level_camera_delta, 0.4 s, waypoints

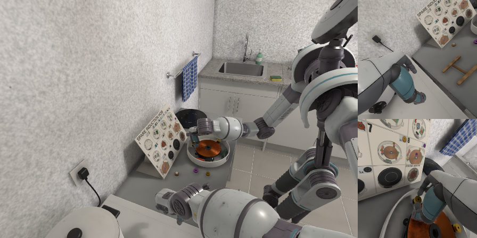R 65 873 992, -2 100 1, -24 -2 97, 13, tips 23 34 134, 26 79 135, 9 56 79. L -67 747 433, -1 100 0, 77 1 -63, 50, tips 21 -10 153, 21 -106 155, 8 -54 93. Base. Camera 1702, -2 56 83, 100 4 0

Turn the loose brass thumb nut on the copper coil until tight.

R497502500501426499501t501500499i500502500m500498508 L500500500500501499499t500500500i500500500m500500499 B500500500
